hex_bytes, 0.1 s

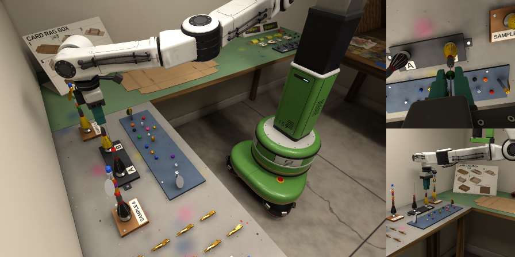R -305 466 590, 0 100 0, -54 0 84, 15. Base. Camera 1447, 0 65 76, 100 0 0

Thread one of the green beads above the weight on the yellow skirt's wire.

800800800800800800BDC800800800
